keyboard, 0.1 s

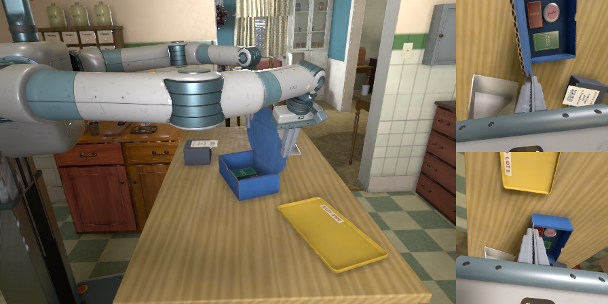R 169 353 824, -10 93 35, -96 1 -29, 1. L 76 346 1105, 1 100 0, -94 1 -33, 1. Base. Camera 523, -1 39 92, 100 3 0

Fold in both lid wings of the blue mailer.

R> a6 e6 x1 L> a3 s2 q6 x1
